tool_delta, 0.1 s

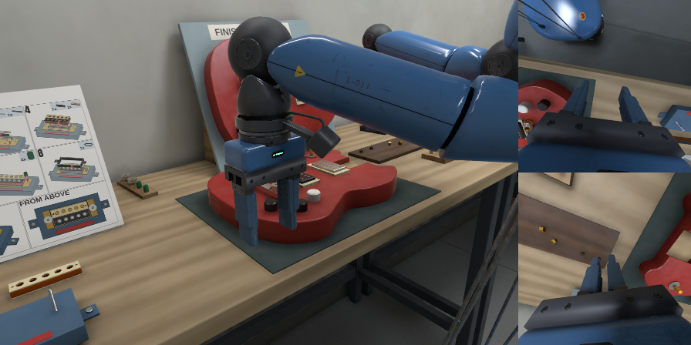R 299 244 991, -1 100 0, -40 -1 -92, 16. L 1 240 439, 0 100 0, -81 0 -58, 55. Base. Camera 340, -2 35 94, 100 5 0

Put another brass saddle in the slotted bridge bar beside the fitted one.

R514450499500500492500 L500500500 B500500500
